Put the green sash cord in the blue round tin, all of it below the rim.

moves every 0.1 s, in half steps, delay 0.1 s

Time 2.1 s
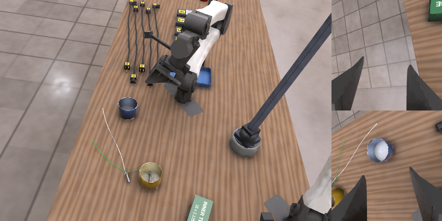C546 R507673455454586478523536591075 L567680304443581488540540583075

hold
R499500496498506499500
R497500486493514496496
R494500470481530490500
R493496450469548485494
R490496430458568480500
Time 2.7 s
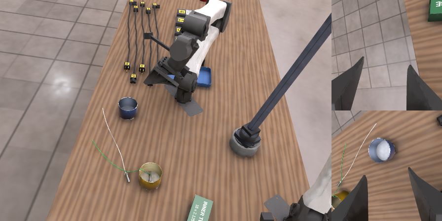C546 R506674451455586477534541585065 L567680304443581488540540583075

R488498414450584474495
R485502403446594468500
R488506396445594464494
R489510393444596461500
R492516395446596458494
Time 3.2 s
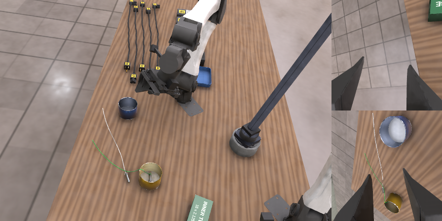C546 R503674429458586470585549521054 L567680304443581488540540583075

R492518397447598456500
R495518398447598456495
R495520400449598453500
R496522404450596451494
R494524404452598448500
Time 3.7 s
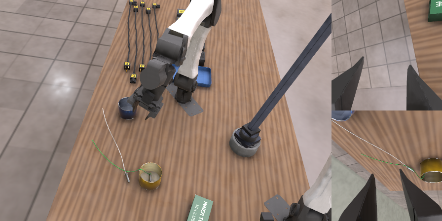C546 R502679408464586464582512444037 L567680304443581488539540583075

R493526409454598448497
R492528413456598447500
R491530418457596447500
R490532422459596446500
R488532422462594448500
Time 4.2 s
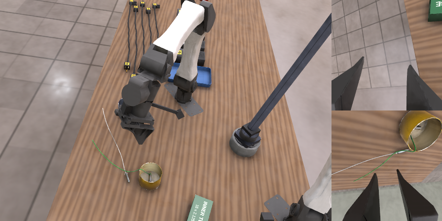C546 R500685390471587460520464409034 L567680304443581488540540583075

R489532433467582453500
R492534446475568459500
R494532462484548469500
R496524476491528480500
R497516486
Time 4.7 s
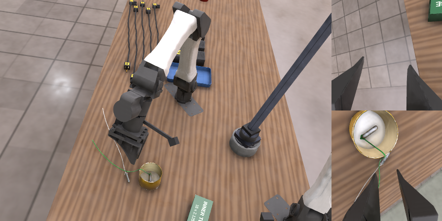C546 R499691378475586456467450420034 L567680304443581488540540583075

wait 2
R498504500
hold
R500508498
R497518497
R495534495
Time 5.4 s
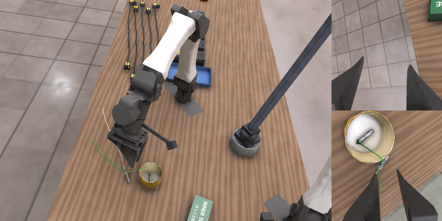C546 R498692377475586456465450421034 L567680304443581488540540583075

R492554494
R493562496
R498562499
R500548502
R499530502
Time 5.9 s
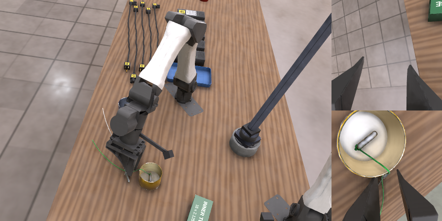C546 R497703376475586456465450421034 L567680304443581488539540583075

R499516502
R500510502
hold
hold
R499506502501502498466
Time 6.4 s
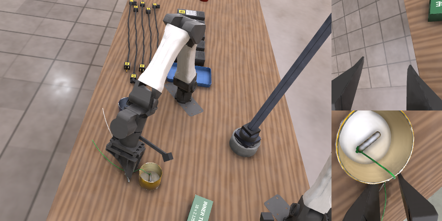C546 R497704376475586456465449421034 L567680304443581488540540583075

R500506502
hold
hold
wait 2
R500494502
R500478502
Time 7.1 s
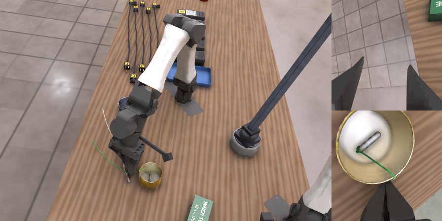C546 R497704376475586456464450421000 L567680304443581488540540583075

R508450500500500500500
R515422494
R531410486497502503500
R551414481497502505500
R555422482
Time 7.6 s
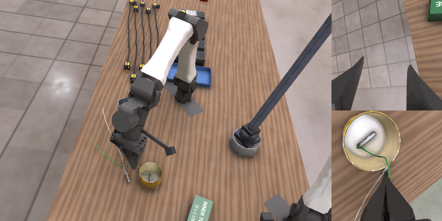C546 R501693375475587457464450421000 L567680304443581488540540583075

R544426487500502506500
R525416494498502507500
R514404497498504509500
R506392499
R501386498498502507500
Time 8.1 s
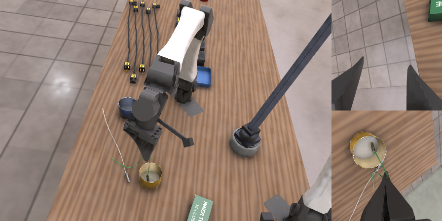C546 R508676373471586457464449422000 L567680304443581488539540583075

R500382502496502507500
R500382506496504509500
R496386516
R492394527
R490418542
